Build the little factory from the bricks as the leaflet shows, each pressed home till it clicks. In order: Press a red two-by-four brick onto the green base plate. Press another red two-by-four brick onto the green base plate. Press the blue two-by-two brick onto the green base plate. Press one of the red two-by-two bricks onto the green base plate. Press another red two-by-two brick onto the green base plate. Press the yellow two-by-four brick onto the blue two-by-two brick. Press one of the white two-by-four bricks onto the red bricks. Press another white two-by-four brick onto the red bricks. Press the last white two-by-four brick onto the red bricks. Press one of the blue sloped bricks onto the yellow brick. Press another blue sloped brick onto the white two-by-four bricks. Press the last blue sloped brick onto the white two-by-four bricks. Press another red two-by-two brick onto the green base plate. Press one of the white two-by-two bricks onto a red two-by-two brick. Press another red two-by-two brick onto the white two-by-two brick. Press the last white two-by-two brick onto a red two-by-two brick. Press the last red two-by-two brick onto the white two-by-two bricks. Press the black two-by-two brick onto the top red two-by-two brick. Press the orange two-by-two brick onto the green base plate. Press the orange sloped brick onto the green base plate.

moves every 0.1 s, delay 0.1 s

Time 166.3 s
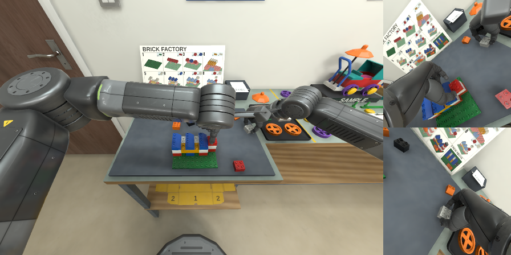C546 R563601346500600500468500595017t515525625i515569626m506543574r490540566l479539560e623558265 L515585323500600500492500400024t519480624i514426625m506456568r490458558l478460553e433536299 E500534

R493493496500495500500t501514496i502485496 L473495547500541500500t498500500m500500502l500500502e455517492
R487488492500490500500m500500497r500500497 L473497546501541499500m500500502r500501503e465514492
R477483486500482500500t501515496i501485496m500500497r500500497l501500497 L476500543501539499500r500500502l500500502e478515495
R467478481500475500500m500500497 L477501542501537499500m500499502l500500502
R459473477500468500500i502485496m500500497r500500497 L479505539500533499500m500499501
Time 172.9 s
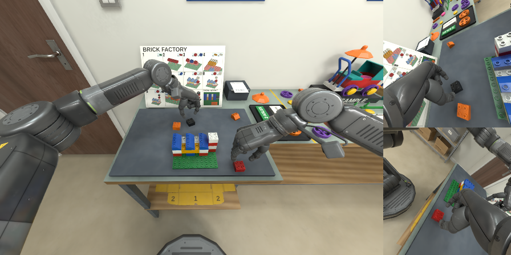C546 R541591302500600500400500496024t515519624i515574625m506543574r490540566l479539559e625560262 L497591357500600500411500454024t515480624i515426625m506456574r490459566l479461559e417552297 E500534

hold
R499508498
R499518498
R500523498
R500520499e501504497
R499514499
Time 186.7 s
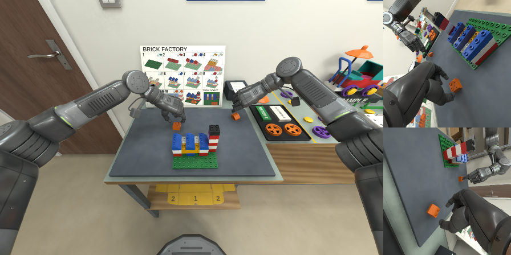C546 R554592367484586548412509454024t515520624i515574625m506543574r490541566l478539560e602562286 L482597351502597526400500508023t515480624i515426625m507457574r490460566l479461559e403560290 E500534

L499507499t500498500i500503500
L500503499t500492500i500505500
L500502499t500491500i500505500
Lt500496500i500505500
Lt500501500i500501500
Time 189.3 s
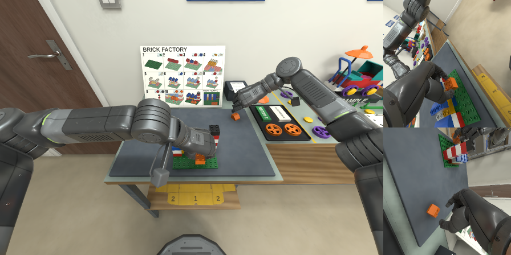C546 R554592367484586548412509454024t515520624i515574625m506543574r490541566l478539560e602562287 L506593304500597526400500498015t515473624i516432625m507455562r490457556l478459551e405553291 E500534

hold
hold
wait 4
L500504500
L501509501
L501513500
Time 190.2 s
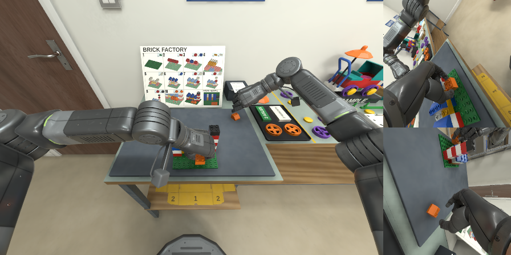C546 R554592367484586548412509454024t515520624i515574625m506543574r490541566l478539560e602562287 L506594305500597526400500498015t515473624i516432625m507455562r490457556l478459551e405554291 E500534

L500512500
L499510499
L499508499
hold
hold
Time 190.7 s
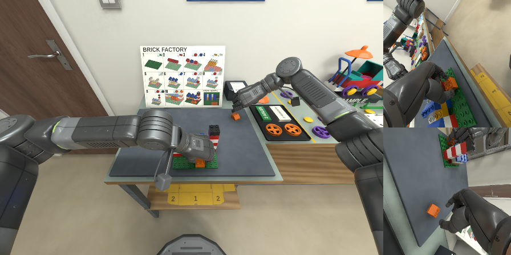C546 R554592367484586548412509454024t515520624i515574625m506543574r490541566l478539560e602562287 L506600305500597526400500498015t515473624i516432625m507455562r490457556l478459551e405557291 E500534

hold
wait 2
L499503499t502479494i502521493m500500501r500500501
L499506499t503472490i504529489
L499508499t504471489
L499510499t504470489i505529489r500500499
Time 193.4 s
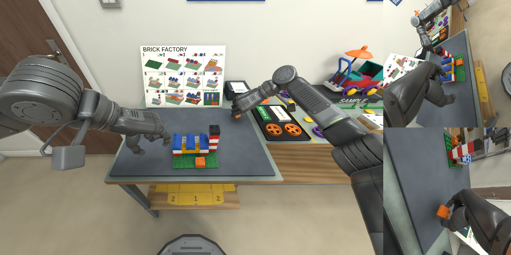C546 R552596365482586547414509451015t515525624i515567625m506544569r490540561l479540555e602565286 L470571299498600507411501454032t514485624i515421625m507456574r490461564l479461558e379545269 E500534

R473460453500477500500e506488496 L466471495495488498500r500499501l500500502
R469456446500473500500m500500497r500501497l500500498e503488498 L484484497498494499500r500499501l500500501
R468456444500472500500e498487503 L494495499r500500501
R467455444499472500500m500500497l500501498e494486505 L499502500
R466457443499472500500e490486508 L500504500
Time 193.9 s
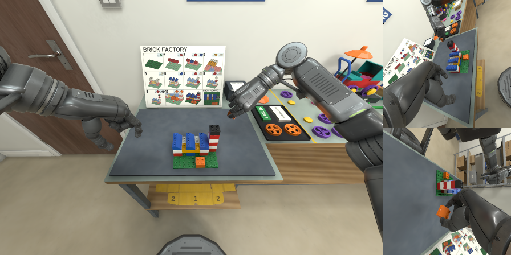C546 R538577342466586538439510422015t515525624i515567625m506544565r491541558l479540553e605559285 L458562297500600501419501441032t514486624i515421625m507456574r490460566l479461560e371543256 E500534

R465466443499472500500m500501498r499501499l500501499e488488509
R466479443499472501500
R466498445499472501500
R468514447499473501500m500501500r500501499
R475528458499479500500
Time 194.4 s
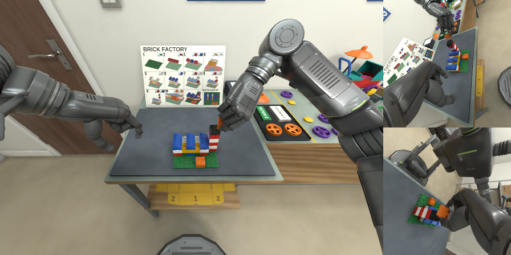C546 R521567315452586518480510402016t515525624i515567625m506545563r490542557l478541552e600555289 L458563297500600501419501441032t514486624i515421625m507456574r490460566l478461560e371543256 E500534

R484535472499486500500e495519501
R492537486
R498535494
R500532498
R501528500
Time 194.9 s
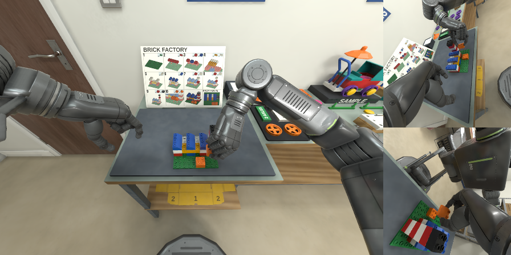C546 R515584305450586509497509400016t515525624i515567625m506545563r490543556l478541551e597565290 L458563298500600501419501441032t514486624i515421625m507456574r490460566l478461560e371543256 E500534

R500521500
R501516499
R501510499501499500500
R501506499
R500502499
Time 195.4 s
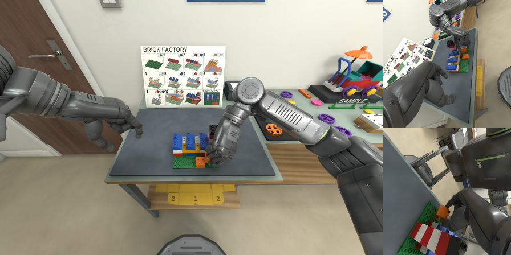C546 R515593305450586509497509400016t515525624i515567625m506545563r490543556l478541551e598571288 L458563298500600501419501441032t514486624i515421625m507456574r490460566l478461560e371543256 E500534

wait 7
R501499499
R502499499 L502499499
hold
hold
hold
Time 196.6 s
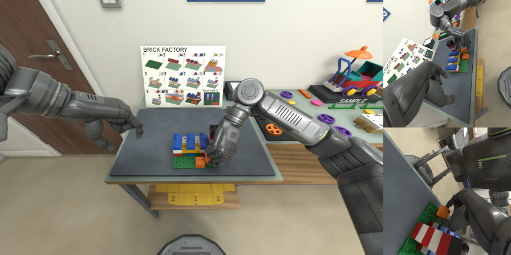C546 R516594305450586509498509400016t515525624i515567625m506545563r490543556l478541551e598571288 L459563298500600501419501441032t514486624i515421625m507456574r490460566l478461560e371543256 E500534

R502504499500499500500
R503509499
R502513499500499500500
R500513499e501504498
R500511499e501502499
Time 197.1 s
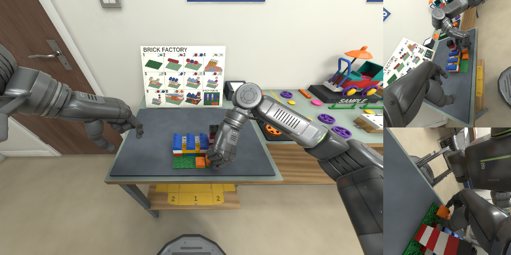C546 R516598305450586509499509400016t515525624i515567625m506545563r490543556l478541551e599573287 L459563298500600501419501441032t514486624i515421625m507456574r490460566l478461560e371543256 E500534

R500508500
hold
L501499499
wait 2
R501501499
hold
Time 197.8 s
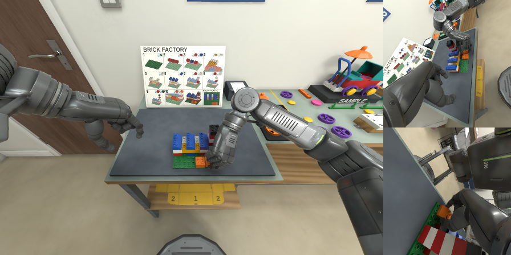C546 R516600305450586509499509400016t515525624i515567625m506545563r490543556l478541551e599573287 L459563298500600501419501441032t514486624i515421625m507456574r490460566l478461560e371543256 E500534

hold
R501504499t503522493i503480494m500500501
R501506499t504530489i504473489
R501509499t505531489i505472489
R500510499i505471489
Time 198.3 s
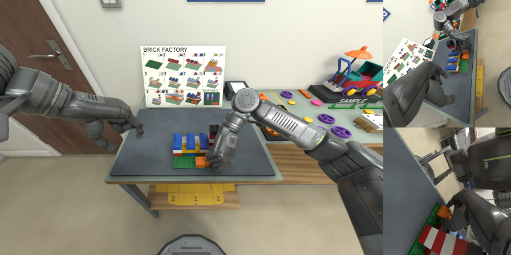C546 R516600305450586509499510400015t514526624i515566625m506545563r490543556l478541551e599574287 L459563298500600501419501441032t514486624i515421625m507456574r490460566l478461560e372543256 E500534

R501510499t504530489m500500499
hold
R502505500
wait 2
R502502500t503515496i495484495
R501499500t501500500i500499500
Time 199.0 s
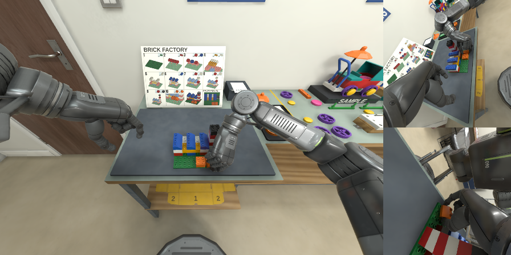C546 R516602305449586508498509400013t512527624i525565625m506545562r490543556l478541551e599575287 L459563298500600501419501441032t514486624i515421625m507456574r490460566l478461560e372543257 E500534

Rt500499500i501501500
R500497499t501498500i503501500
R501497499i502501500
R501496499500501500500t501498500i501502500m500500501r500500501
R501495499t501497500i498503500m500499502r500499502l500499502
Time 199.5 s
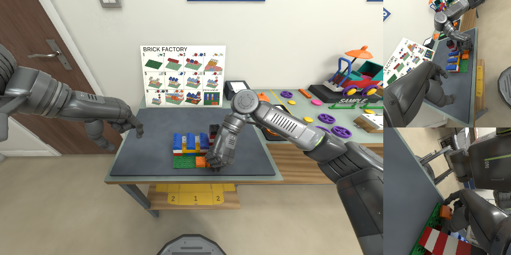C546 R516601305450586509499509400017t511525624i525568626m506545562r490543556l478541551e599574286 L459563298500600501419501441032t514486624i515421625m507456574r490460566l478461560e372543256 E500534

R501495499i498502500
R501496499t501498500i496502500m500499505r500499502l500499504
Rt502499501i495501500m500499507r500500502l501499504
Ri493501500m500499507r500499506l501499504
R501499499t502500501m500500505l501499504
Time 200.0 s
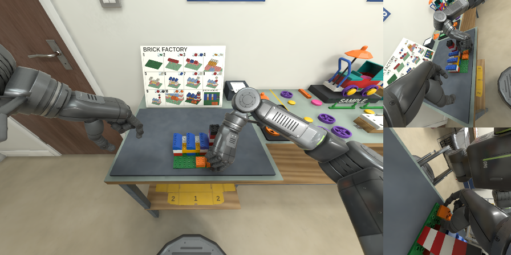C546 R516600305450586509498509400021t513522624i521571626m506544568r490541559l478540555e599574286 L459563298500600501419501441032t514486624i515421625m507456574r490460566l478461560e371543256 E500534

Rt501500500m500500503r500499505l500500502
Ri499500500r500500502l500500502
Ri499500500m500500501r500500502
R501499499500498500500m500500501
R503499500500494500500
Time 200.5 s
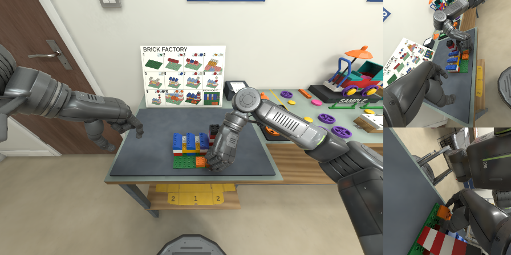C546 R516600305450586509498509400021t514521624i516572626m506543573r490540566l479539559e599573286 L459563298500600501419501441032t514486624i515421625m507456574r490460566l478461560e371543256 E500534

R503499500500494500500
R502499500500496500500
hold
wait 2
Rt501505500i500494500
hold
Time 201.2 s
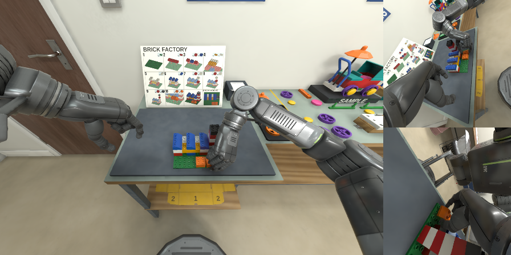C546 R517600305450586505504509400021t514521624i515572626m506543574r490540566l479539560e598573287 L459563298500600501419501441032t514486624i515421625m507456574r490460566l478461560e371543256 E500534

Ri500494500
Ri500496499
Rt500507498i501491497m500500499r500500498l500500499
Rt501513497i502487496m500500497r500500497l501500497
Rt501515496i502486496
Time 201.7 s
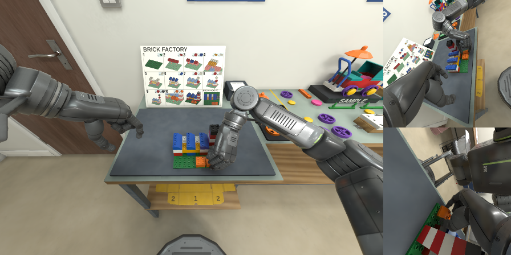C546 R517600305450586505504509400016t515524625i515567625m506543574r490540566l479539559e598573287 L459563298500600501419501441032t514486624i515421625m507456574r490460566l478461560e371543256 E500534

Rm500500497r500500497l501501497
R500499499500502500500m500500497r500500497l501500497
R499498499500505500500m500500497
R499498500500507500500m500500497r500500497l500500498
R500499500501507500500
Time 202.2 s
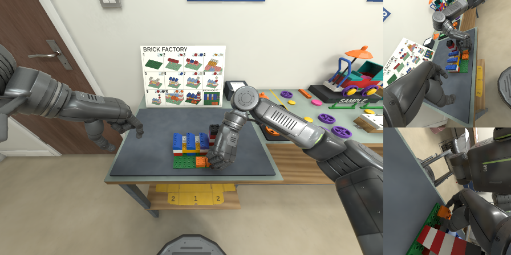C546 R517600305450586507502509400015t515525624i516567625m507543569r490540561l479539555e599573287 L459563298500600501419501441032t514486624i515421625m507456574r490460566l478461560e371543256 E500534

R500501499501506500500m500500497r500501497l500500498
R500502499
R500503499m500500497l500501498
Rm500501498r499501499
hold
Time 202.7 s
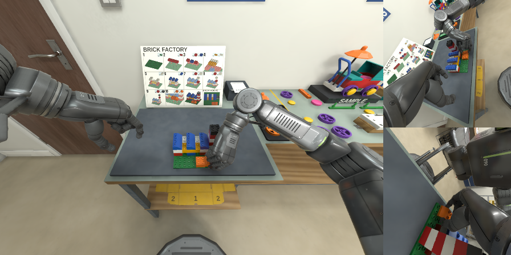C546 R516600305451586511494509401015t515525624i515567625m507543565r491541558l479540552e600574286 L459563298500600501419501441032t514486624i515421625m507456574r490460566l478461560e371543256 E500534

hold
Rm500501499r500501499l500501499
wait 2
R500503499
R501504499
R501504499
hold
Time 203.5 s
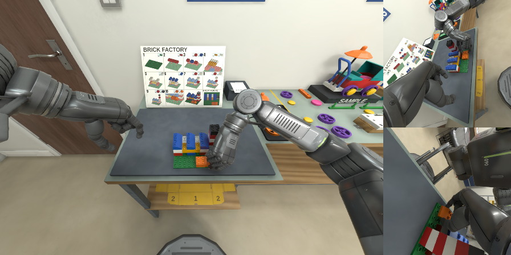C546 R516601305450586511494510401016t514525624i515567625m507545563r490542556l478542551e600574286 L459563298500600501419501441032t514486624i515421625m507456574r490460566l478461560e371543256 E500534

hold
R500505499t504517496i503483496r500501500
R500507499t505527492i504474491m500500501l500500501
R501508499t506530490i505471489
R501508499t506531489i505471488m499500500
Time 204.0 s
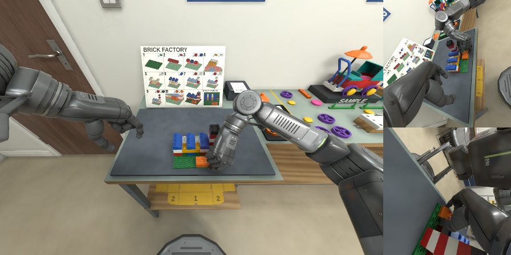C546 R516602305450586511494510401015t513525624i515566625m507545563r490543556l478542551e600575286 L459563298500600501419501441032t514486624i515421625m507456574r490460566l478461560e371543257 E500534

Rm500500499
Ri505472489l501500499
hold
Rt505531489i505471488
hold
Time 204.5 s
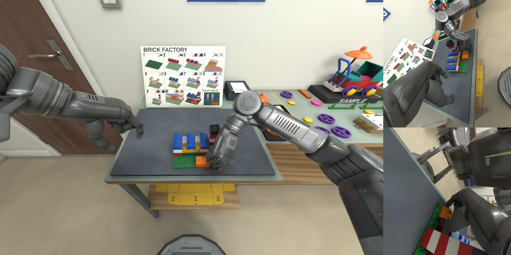C546 R516602305450586511494509401015t514525624i518565625m507545562r490543556l478542551e601575285 L459563298500600500419501441032t514486624i515421625m507456574r490460566l478461560e372543257 E500534

R501505499
R500501500
R500499500t503516496i502485496
R500499500500500500500t499500500i500499500
R500497499t500499500i500501500e500495501
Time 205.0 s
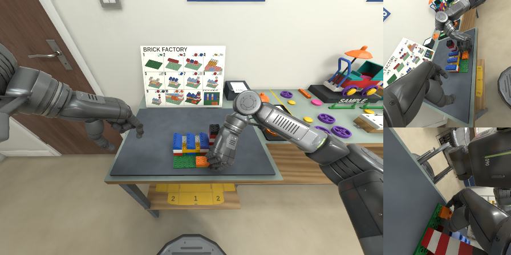C546 R517602305451586511494509401016t513525624i515566625m507545562r490543556l479542551e600575285 L459563298500600500419501441032t514486624i515421625m507456574r490460566l478461560e372543256 E500534

R500493499t500498500i500501500
R499489499500500499500t500498500i500501500
R499486497499500496500t500498500i500501500
R499486495498500491500t500498500i500502500
R498490493497500486500m500499502r500499502l500499501
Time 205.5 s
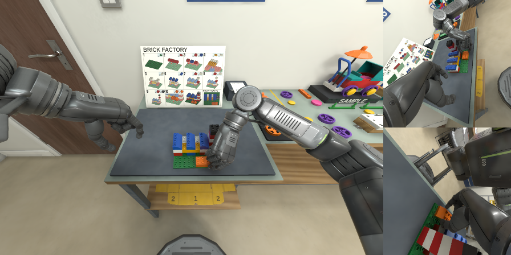C546 R516598305453588510494508401020t512522624i515569625m507545562r490543556l479542551e600572286 L459563298500600501419501441032t514486624i515421625m507456574r490460566l478461560e371543256 E500534

R497494490496501482500t501500500i500502500m500499506r500498503l500499503
R495496489496501480500t502500500r500497505l500498506
R496497489496501481500t502501500i500501500m500500506r500499506
R496499492496501482500m500500503r500499505e478484513
R497501495496501484500r500500504l500500502e481479511
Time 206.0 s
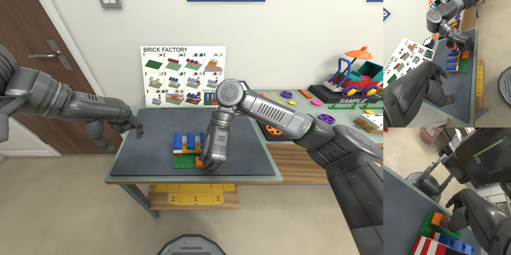C546 R516596300481598505495504400021t514521624i515571625m507544569r490540562l478539556e590566293 L459563298500600501419501441032t514486624i515421625m507456574r490460566l478461560e372543256 E500534

R498501498496501485500m500500502e482476510
R499503499497500489500r500500502l501500502e486480507
R500504499499500494500m500500502
R500505499m499500502e498494501
R501507499m499500502l500500501
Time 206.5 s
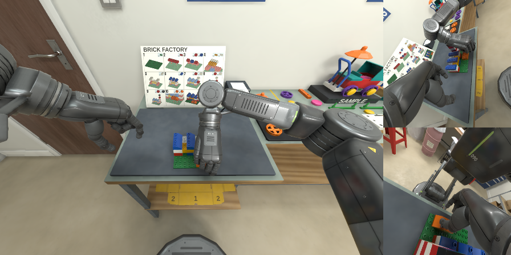C546 R515597299500600500494500400020t515523624i515571625m507543572r490540566l479539559e583557297 L459563298500600501419501441032t514486624i515421625m507456574r490460566l478461560e372543256 E500534

R501510499
R501514499t500498501m500500501
R501515499
hold
hold
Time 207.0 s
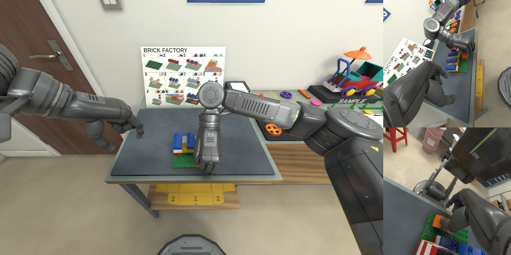C546 R515598300500600503494503400020t515523623i515572625m506543573r490540566l479539560e583556298 L459563298500600501419501441032t514486624i515421625m507456574r490460566l478461560e372543257 E500534

R501507499
R501501499
R501499499t501497502
hold
Rt501496501
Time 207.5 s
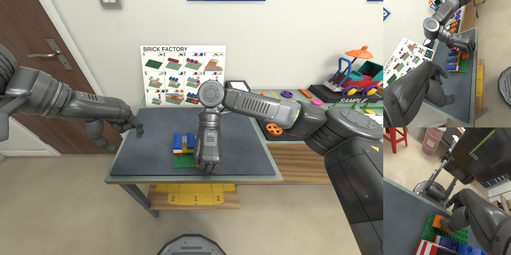C546 R515597299500600501494502400019t515523625i515572625m506543574r490540566l479539560e583556297 L459563298500600500419501441032t514486624i515421625m507456574r490460566l478461560e372543256 E500534

hold
R501500499
R501498500t501497500
R501494500
R502488499
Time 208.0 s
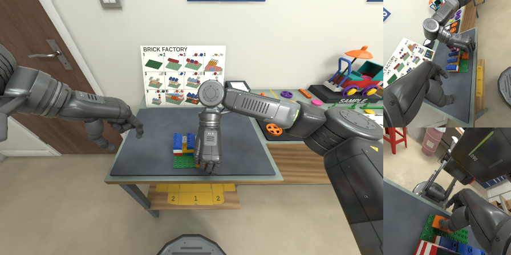C546 R515596299500600500494500400022t516520625i515572625m506543574r490540566l479539560e583556297 L459563298500600501419501441032t514486624i515421625m507456574r490460566l478461560e372543256 E500534

R509479496500505500500t499502499e511488496
R520472494500511500500e525485490
R538465491500520501500e546484478
R552462487500528501500t500498500i500503500e561485465
R560457485500532500500t500492500i500509500e567484454
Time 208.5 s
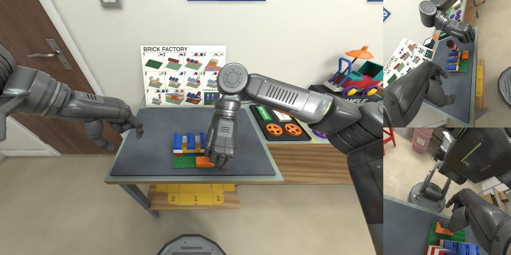C546 R525585297500600501476501403021t515521624i515572625m506543574r490540566l479539560e592550293 L459563297500600501419501441032t514486624i515421625m507456574r490460566l478461560e372543256 E500534

R558455485499532500500t500488500i500512500e559484451
R544453488499525500500e540484461
R529456492499517500500e523485474
R514471496
R505490499
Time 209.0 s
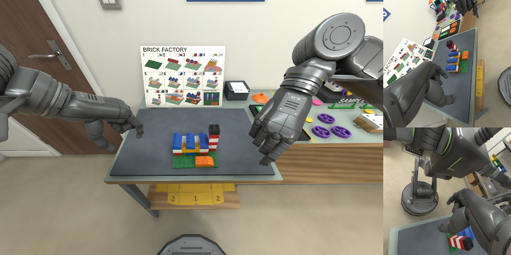C546 R546563292499600500439500421039t515510624i515584625m506543574r490540566l479539560e616543274 L459563298500600501419501441032t514486624i515421625m507456574r490460566l478461560e371543256 E500534

R500501499500500499500
hold
hold
R500499499
hold
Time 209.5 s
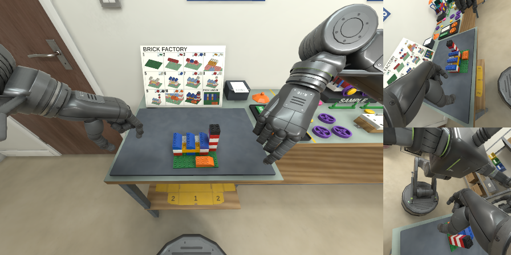C546 R547563292500600500438500422039t515509624i515584625m506543574r490540566l479539560e617542273 L459563297500600501419501441032t514486624i515421625m507456574r490460566l478461560e371543256 E500534

hold
hold
hold
hold
hold
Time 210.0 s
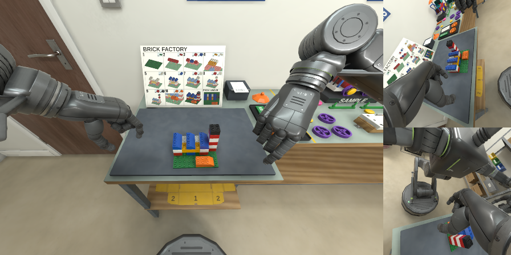C546 R547563292500600500438500421039t515509624i515584625m506543574r490540566l479539560e617542273 L459563298500600501419501441032t514486624i515421625m507456574r490460566l478461560e371543256 E500534

done
